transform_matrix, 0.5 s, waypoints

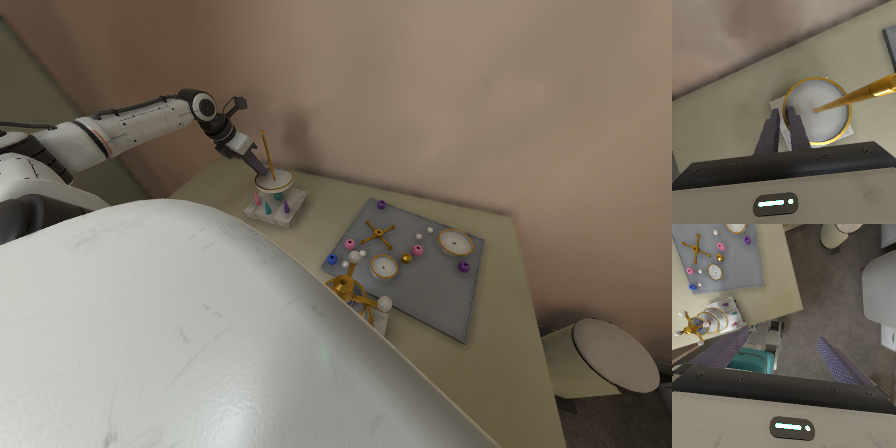R 325 -181 474, 0 0 -100, 0 -100 0, 128. L 391 663 129, 42 8 -91, 17 -99 0, 16. Base. Head 45 49. Camera 126 55 563, 47 46 -75, 70 -71 0
right matrix: 1.000 0.000 0.000 0.325 0.000 -1.000 0.001 -0.181 0.000 -0.001 -1.000 0.474; gripper: 0.128
left matrix: 0.893 0.169 0.416 0.391 0.151 -0.986 0.076 0.663 0.423 -0.005 -0.906 0.129; gripper: 0.016
base: 0.000 0.000 0.000
head: 0.779 0.851

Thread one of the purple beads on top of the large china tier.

right matrix: 1.000 0.000 0.000 0.325 0.000 -1.000 0.000 -0.181 0.000 0.000 -1.000 0.474
left matrix: 0.894 0.169 0.416 0.390 0.151 -0.986 0.075 0.663 0.422 -0.004 -0.906 0.167
